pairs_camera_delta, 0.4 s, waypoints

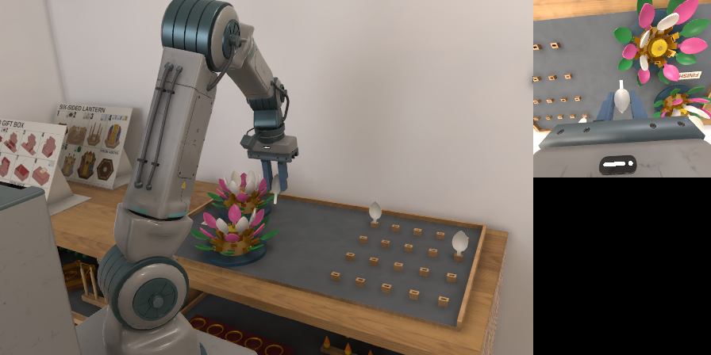R 24 16 1121, 12 89 44, -88 -11 47, 27. Base. Camera 568, -5 -94 -33

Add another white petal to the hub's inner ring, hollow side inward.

position x=-75 y=+22 z=+49 rotation rx=-2.6 ry=-0.8 rz=+1.5 grip=-3 | base forward=+0 left=+0 turn_left=+0.0
